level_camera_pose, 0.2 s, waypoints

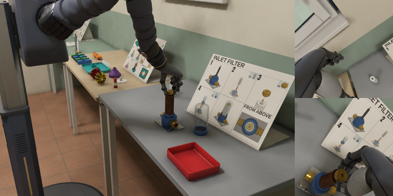R 92 436 1145, 0 100 0, 88 0 47, 22, tips 15 27 124, 24 65 125, 6 63 125, -10 42 56, -22 41 51. L 46 -1 1402, 0 100 0, -87 0 -49, 96, tips 15 12 123, 21 -106 124, 4 -106 125, -13 -107 122, -28 -104 102. Camera 595, 0 38 93, 100 1 0
R523609536500600500588500547022t500500500i500500500m500500500r500500500l500500500 L512500601500600500413500451096t500500500i500500500m500500500r500500500l500500500

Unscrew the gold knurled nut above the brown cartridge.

R523609537500600500512500599006t501518495i499491497m500494498l501499501
